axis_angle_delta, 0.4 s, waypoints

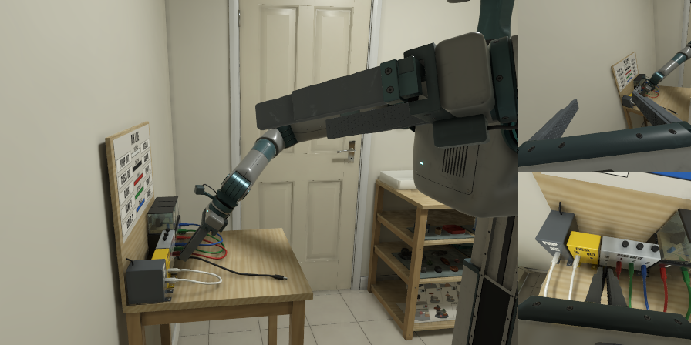R 710 -295 906, 60 0 -80, 0 -100 0, 11. L 513 299 1349, 69 -68 -23, -72 -68 -16, 128. Base. Camera 613 656 1380, -13 -96 -23, -99 13 0

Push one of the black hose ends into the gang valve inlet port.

right position: 0.5 -0.1 0.0; rotation: 0.43 -0.47 -0.77 0.1; gripper: 0.0
left position: 0.0 0.0 0.0
base: 0.0 0.0 0.0
